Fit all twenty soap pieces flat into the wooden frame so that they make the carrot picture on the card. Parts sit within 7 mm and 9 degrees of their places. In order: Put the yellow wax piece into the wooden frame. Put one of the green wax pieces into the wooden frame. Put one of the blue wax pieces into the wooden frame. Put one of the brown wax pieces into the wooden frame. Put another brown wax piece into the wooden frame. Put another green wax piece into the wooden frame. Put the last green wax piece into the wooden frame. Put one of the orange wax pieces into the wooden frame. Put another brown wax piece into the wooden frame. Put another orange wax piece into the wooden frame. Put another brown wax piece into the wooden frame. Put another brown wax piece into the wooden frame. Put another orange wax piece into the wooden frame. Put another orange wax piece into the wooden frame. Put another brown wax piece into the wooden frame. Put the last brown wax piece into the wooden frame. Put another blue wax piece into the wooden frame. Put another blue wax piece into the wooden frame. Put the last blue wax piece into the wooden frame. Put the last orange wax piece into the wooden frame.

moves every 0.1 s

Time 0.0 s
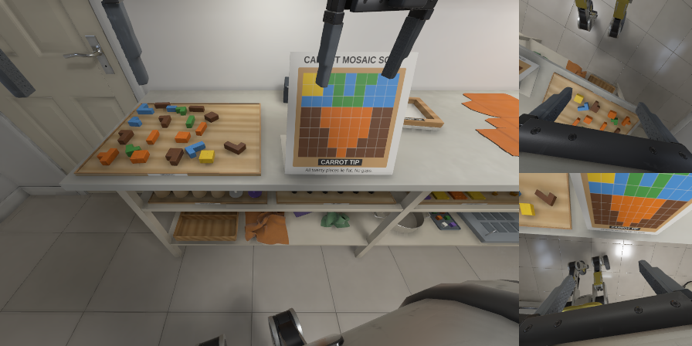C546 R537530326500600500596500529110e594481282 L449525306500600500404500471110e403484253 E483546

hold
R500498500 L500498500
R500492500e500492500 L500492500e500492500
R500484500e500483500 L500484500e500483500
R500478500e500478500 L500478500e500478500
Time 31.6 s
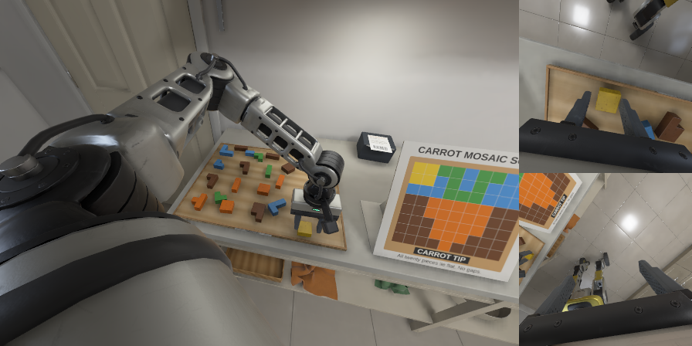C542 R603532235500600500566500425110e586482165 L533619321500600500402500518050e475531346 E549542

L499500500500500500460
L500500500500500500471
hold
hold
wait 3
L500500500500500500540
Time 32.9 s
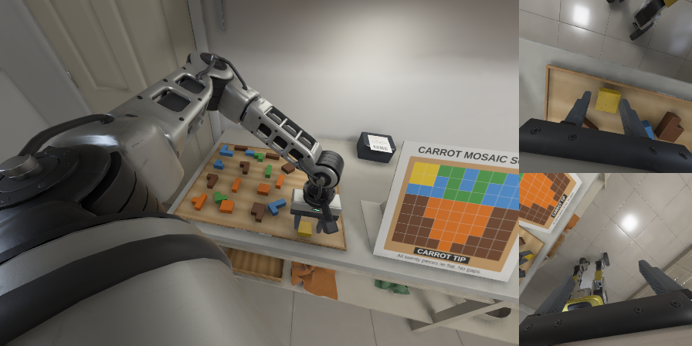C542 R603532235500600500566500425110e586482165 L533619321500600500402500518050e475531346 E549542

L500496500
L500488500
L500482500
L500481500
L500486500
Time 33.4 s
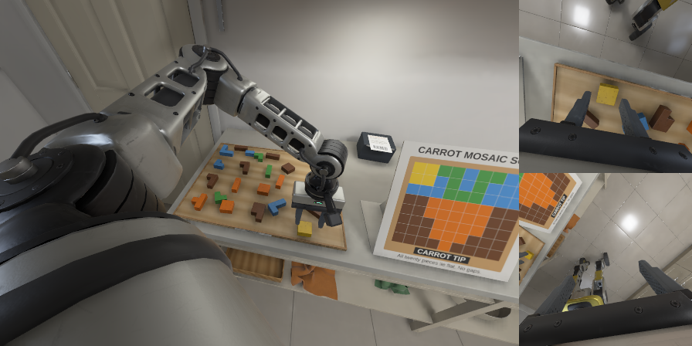C542 R603532235500600500566500425110e586482165 L533612321500600500402500518050e473528347 E549542

L500494500
L500499500
hold
hold
L500509500e503501500
L500517500e505506500
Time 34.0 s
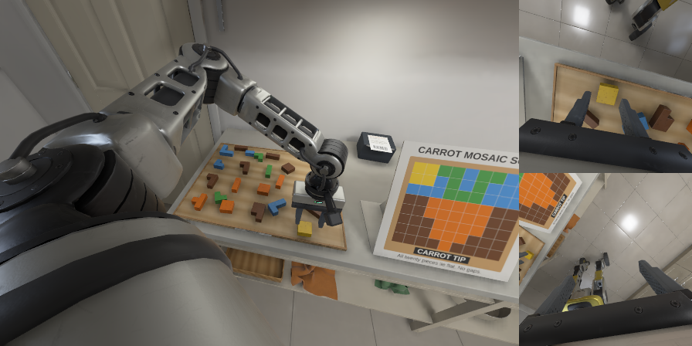C542 R603532235500600500566500425110e586482165 L533614321500600500402500518050e473527346 E549542

L500519500e506506500
L500516500e505507500
L500509500
hold
L500500500
hold
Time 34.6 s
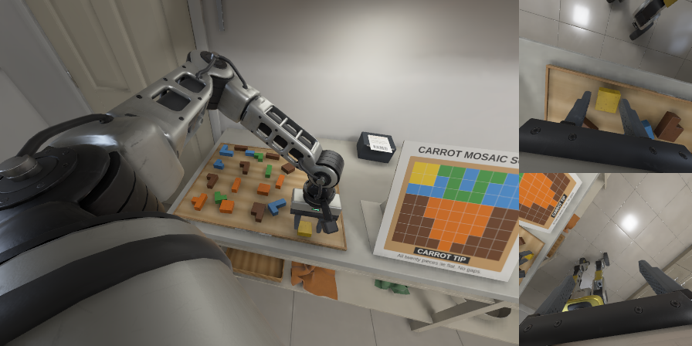C542 R603532235500600500566500425110e586482165 L533619321500600500402500518050e475530346 E549542

L500500500500499500460
L500500500500499500460
L500500500500500500465
hold
hold
hold
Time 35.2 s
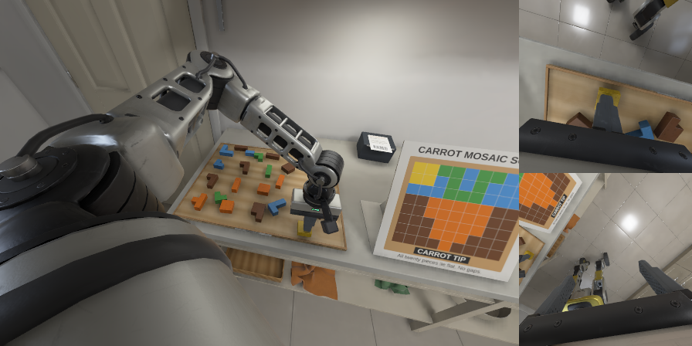C542 R603532235500600500566500425110e586482165 L533619321500600500402500518000e475530346 E549542

L500500500500500500540
L500500500500500500540
L500500500500500500531
hold
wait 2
L500496500
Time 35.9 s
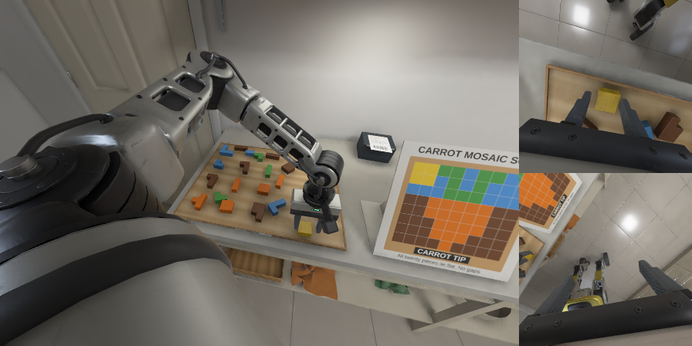C542 R603532235500600500566500425110e586482165 L533619321500600500402500518050e475530346 E549542

L500488500
L500483500
L500482500
L500486500
L500493500
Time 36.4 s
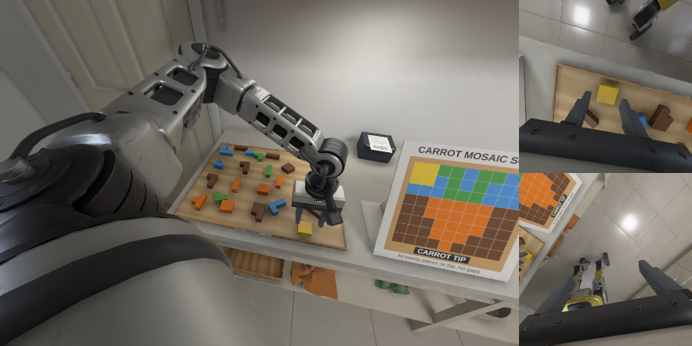C542 R603532235500600500566500425110e586482165 L533612321500600500402500518050e472527346 E549542

hold
hold
L500509500
L500518500
L500519500
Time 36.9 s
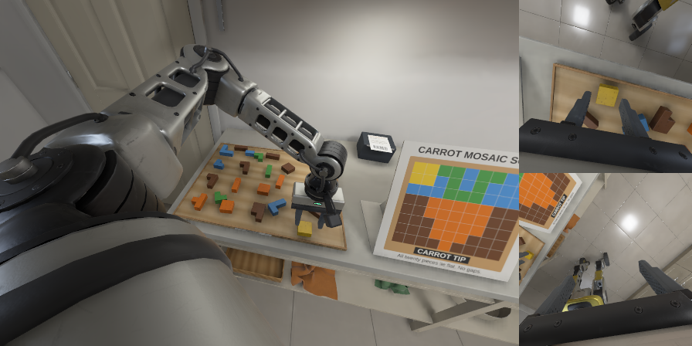C542 R603532235500600500566500425110e586482165 L533615321500600500402500518050e473528346 E549542

L500516500
L500509500
L500503500
hold
hold
L500500500500500500460
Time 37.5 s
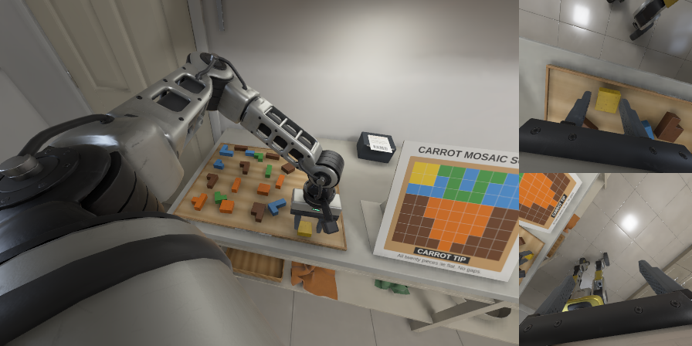C542 R603532235500600500566500425110e586482165 L533619321500600500402500518050e474531346 E549542

L500500500500500500460
L500500500500500500465
hold
hold
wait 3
L500500500500500500540
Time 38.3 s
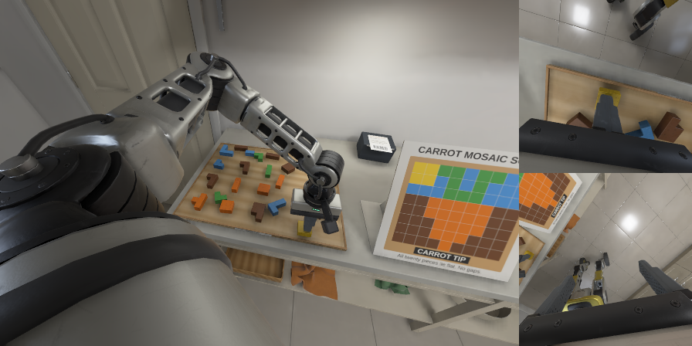C542 R603532235500600500566500425110e586482165 L533619321500600500402500518000e475531346 E549542

L500500500500500500540
L500500500500500500537
hold
hold
hold
L500496500
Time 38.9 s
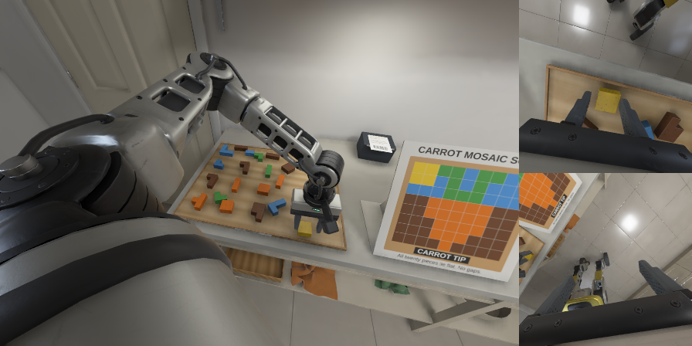C542 R603532235500600500566500425110e586482165 L533619321500600500402500518049e474531346 E549542

L500488500
L500482500e495488500
L500481500
L500486500
hold
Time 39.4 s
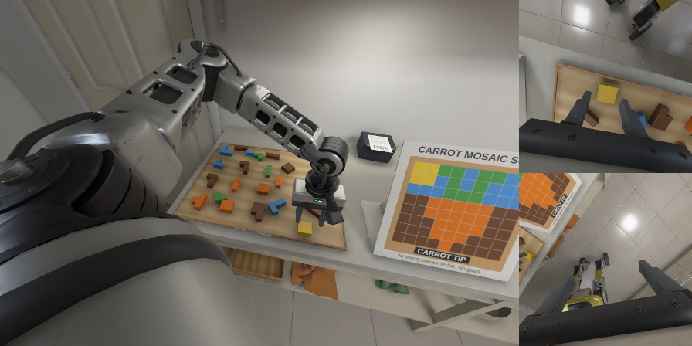C542 R603532235500600500566500425110e586482165 L533611321500600500402500518049e472526346 E549542

hold
L500500500
hold
L499504501
L498512504
L497518505
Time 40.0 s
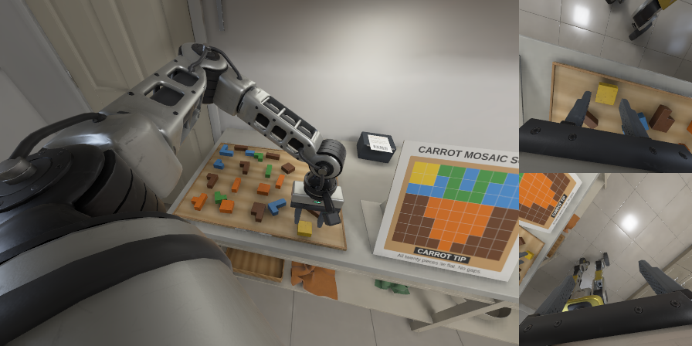C542 R603532235500600500566500425110e586482165 L532614322500600500402500518049e472527346 E549542

L498518504
L499516502
L500514501
L500510500
L500504500
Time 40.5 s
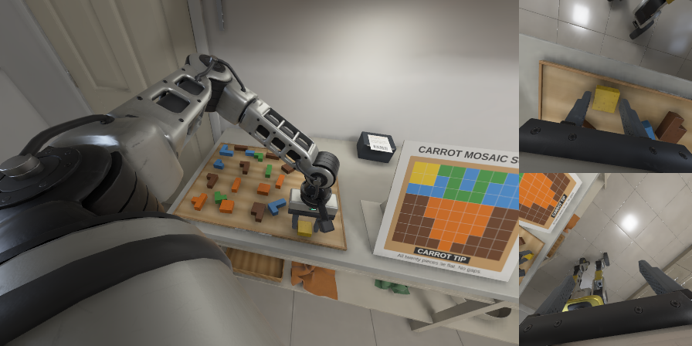C542 R603532235500600500566500425110e586482165 L532622323500600500402500518049e474531347 E549542

L500501500
hold
hold
L500500500500500500460
L500500500500500500460
L500500500500500500460
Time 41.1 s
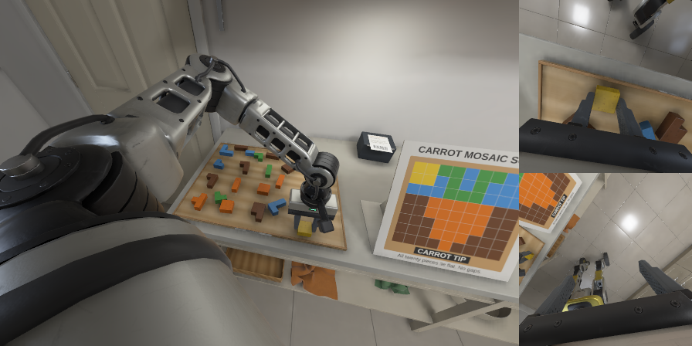C542 R603532235500600500566500425110e586482165 L532622323500600500402500518038e474532347 E549542

L500500500500500500490
L500500500500500500490
L500500500500500500490
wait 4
L499484500500499500500
L497467503500498500500
L488460517500494500500e472481500
L476463532500490500500e458482498
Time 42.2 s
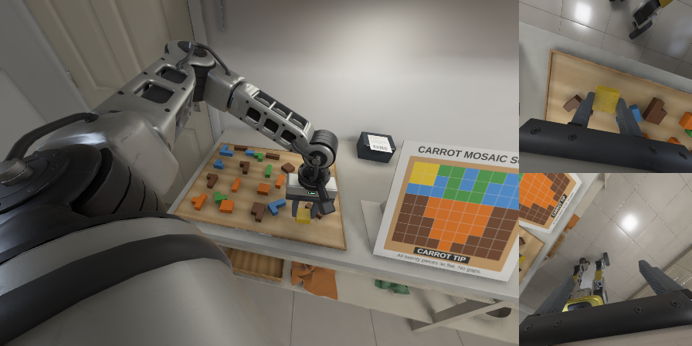C542 R603532235500600500566500425110e586482165 L530611326500600500401500514038e467526347 E549542

L467473544500487500500
L462485549500486500500
L458493549500484501500
L455496547500483501500
L451496543500482500500
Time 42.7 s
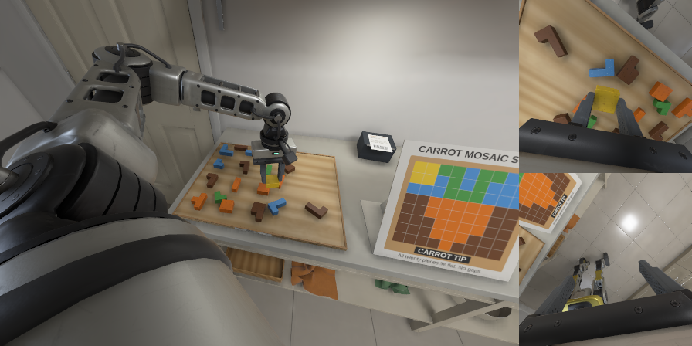C542 R603531235500600500566500425110e586482165 L509602351500600500401500486038e440527342 E549542

L447495539500482500500
L445495535501482501500
L444496532501483501500
L442496530500485501500
L442496528500487501500
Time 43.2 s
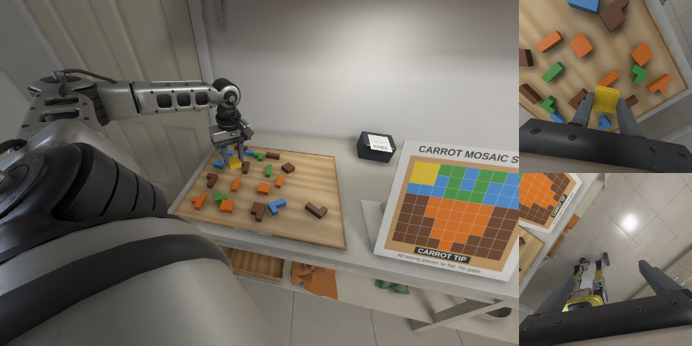C542 R603531235500600500566500425110e586482165 L476599371501600500412500453038e418535331 E549542

L451497523500490501500
L463498516500493501500
L480499509
L493499503
hold
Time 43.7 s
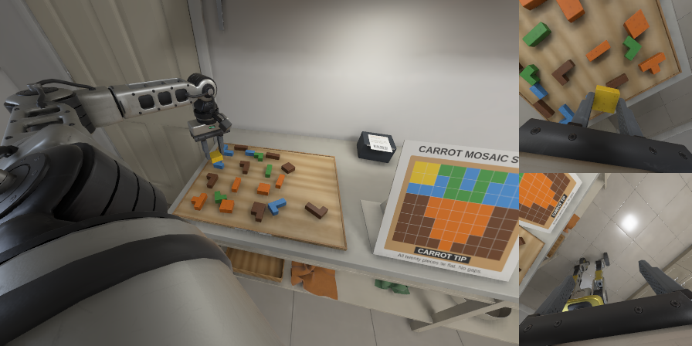C542 R603531235500600500566500425110e586482165 L462598377500600500416500446038e412538325 E549542

L501500500
hold
B504500495
B510500486
B517500475
B523499466
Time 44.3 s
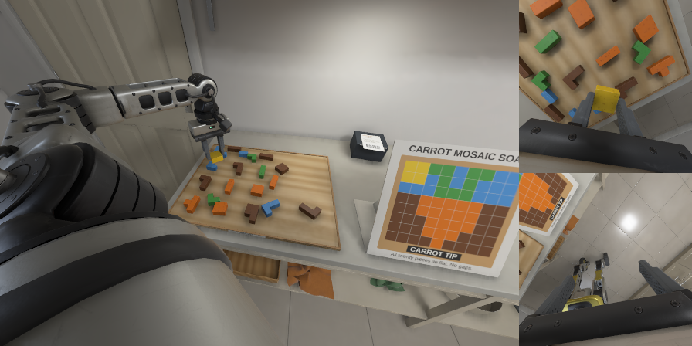C542 R603531235500600500566500425110e586482165 L463598377500600500416500446038e413538326 E549542

L502500500 B529499457
R501500499 B534498448
B539498440
B543497434
L501500501 B547497429
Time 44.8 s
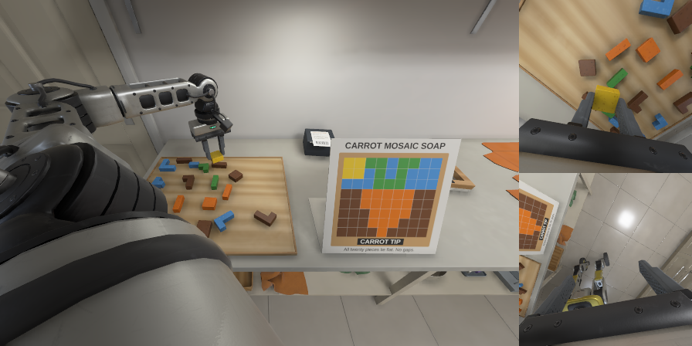C542 R603531235500600500566500425110e586482165 L463598377500600500416500446038e413538326 E549542

B549497425
B551497422
R500501499 L501499499 B552496420
L501499499 B553496420
R501500499 B552496421
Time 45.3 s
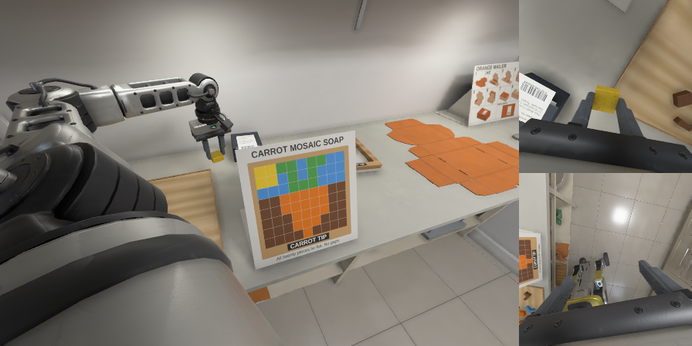C542 R603531235500600500566500425110e586482165 L463598377500600499416499446038e413538326 E549542

B551496423
B548496427
B544497432
B540498438
L499500499501500499500 B536498445
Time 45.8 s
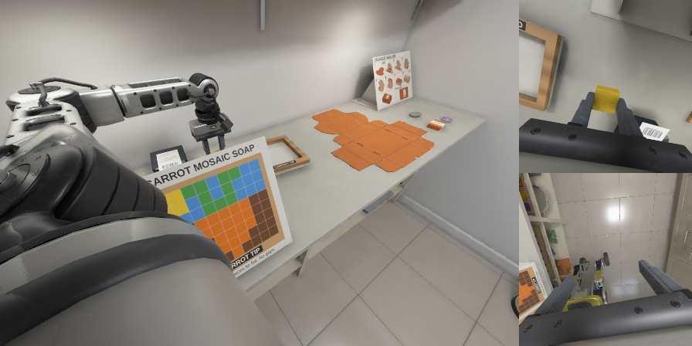C542 R603531235500600500566500425110e586482165 L463598377499600499416499446038e413538326 E549542

R499500500 L499500500 B531499453
L499499500 B525499462
R499500500 B519500472
L498500499 B512500482
B505500492
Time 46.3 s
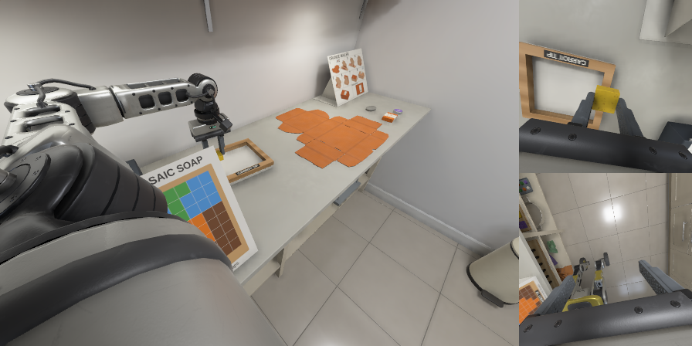C542 R603531235500600500566500425110e586482165 L463598377500600500416500446038e412538325 E549542

R499499500 L498500499
R499499500
hold
hold
hold
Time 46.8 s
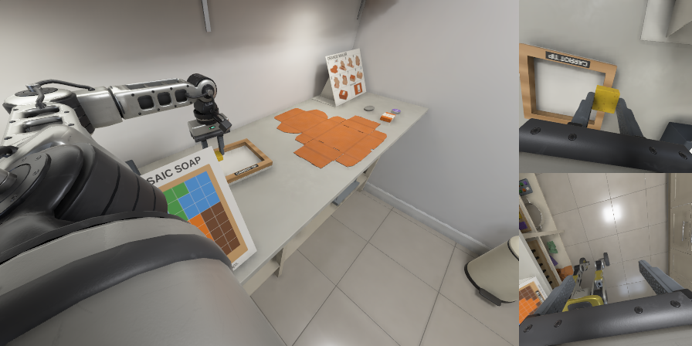C542 R603531235500600500566500425110e586482165 L462598377500600500416500446038e412538325 E549542

hold
L495503512
L491507525
L488510533
L487511535
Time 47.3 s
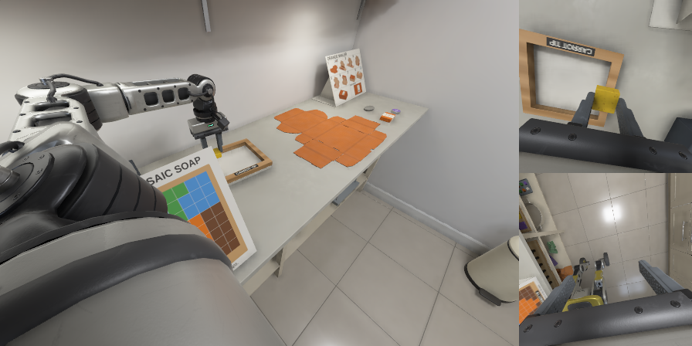C542 R603531235500600500566500425110e586482165 L459601386500600500416500446038e416536329 E549542

L487510534501499500500
L489509530
L491508526
L492508522
L494508516
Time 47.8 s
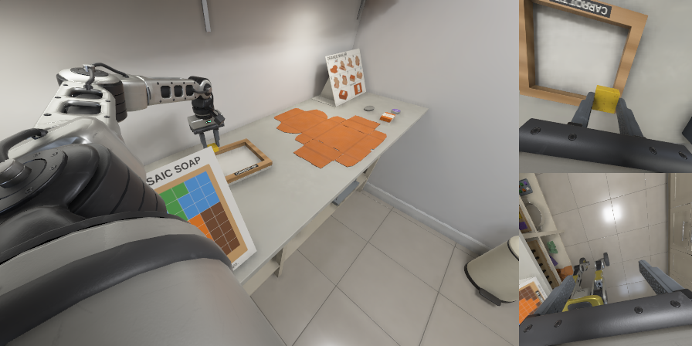C542 R603531235500600500566500425110e586482165 L453606402501600500416501445038e427534337 E549542

L496508510
L498509505
L499508501
L500505500
hold
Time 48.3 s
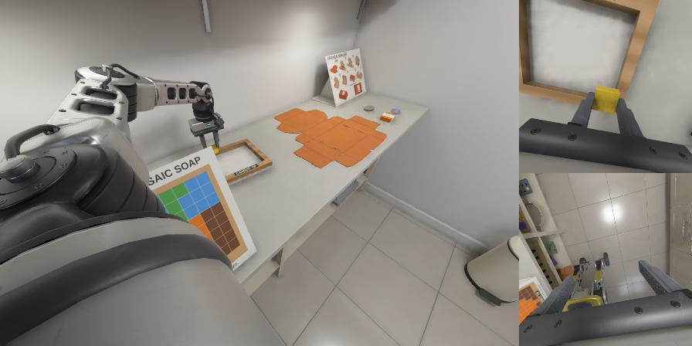C542 R603531235500600500566500425110e586482165 L452610404501600501416501445038e430534338 E549542

hold
hold
L500505500
L500509499
L501509499
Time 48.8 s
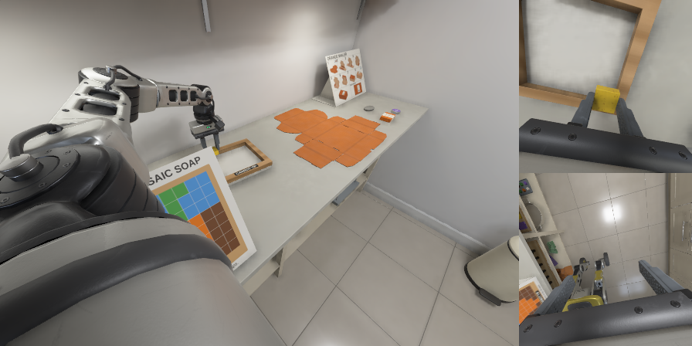C542 R603531235500600500566500425110e586482165 L452612404500600500416501445038e430535339 E549542

L502507500
hold
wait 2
L500500500
L500501500
L499502500
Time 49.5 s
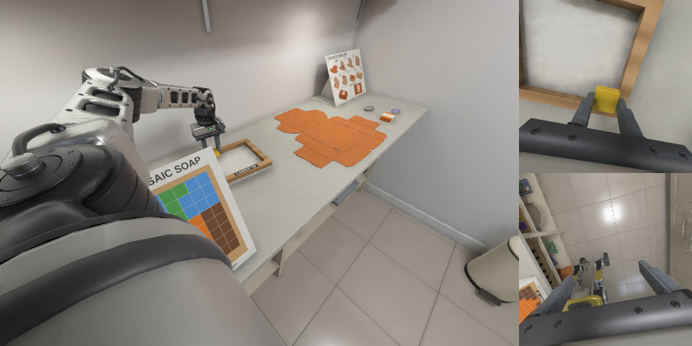C542 R603531235500600500566500425110e586482165 L453614404501600500416501445038e431535339 E549542

L500504501
L500505501
L500505500
L499505499
L499505500500501500500
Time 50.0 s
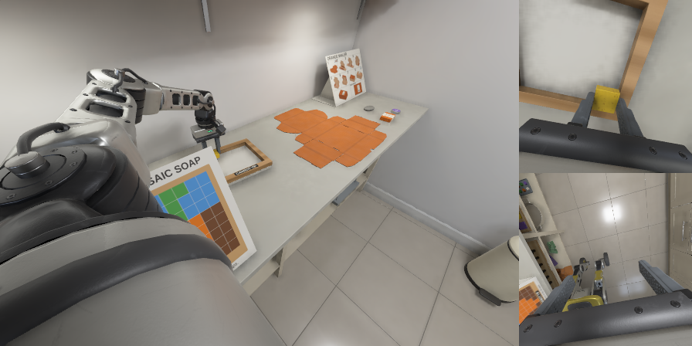C542 R603531235500600500566500425110e586482165 L453617404500600500416501445038e432536340 E549542

L499505501
hold
hold
hold
L500500500500500500510
L500500500500500500507
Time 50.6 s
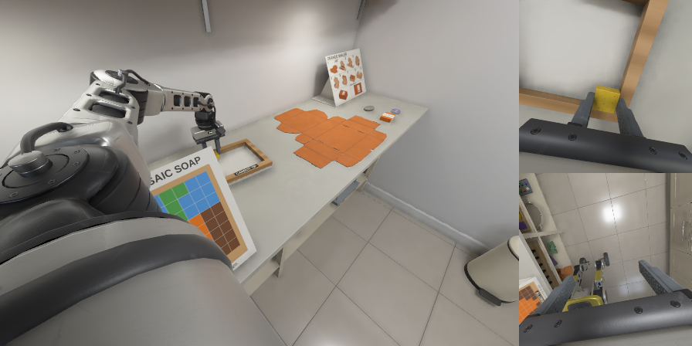C542 R603531235500600500566500425110e586482165 L452618404500600500416501446038e433536340 E549542

hold
hold
hold
hold
L498489498500501500485
L495476493500504500500
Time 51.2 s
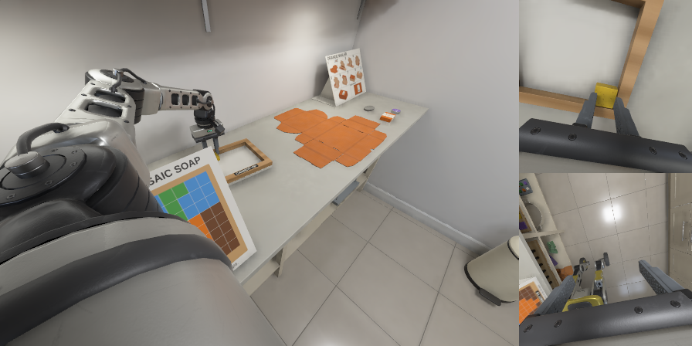C542 R603531235500600500566500425110e586482165 L452614404500600500415501447030e432536339 E549542

L489467483500511500500
L483465473500517500500
L478465467500521500500
L478467466500521500500
L481474471499517500500e474514472
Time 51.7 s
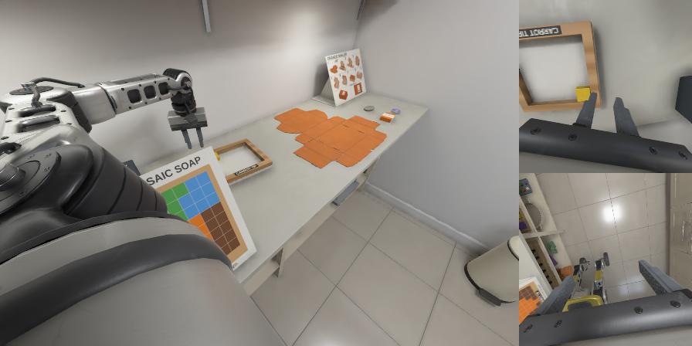C542 R603531235500600500566500425110e586482165 L442596389501600501403501477030e412538325 E549542

L486481478499511501500
L493490488
L497497496499502500500
hold
hold
